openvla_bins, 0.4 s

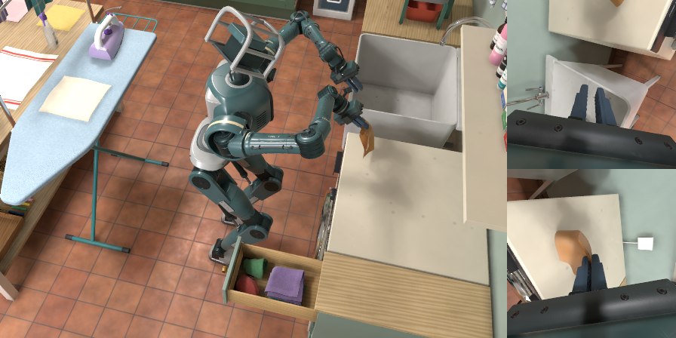R 435 -166 1941, 75 53 40, 62 -36 -69, 3. L 437 -338 2076, 67 60 45, -70 28 66, 14. Base. Camera 2458, 0 -61 -79

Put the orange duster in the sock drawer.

116 160 93 129 123 133 0 128 128 128 128 128 128 32 128 128 128
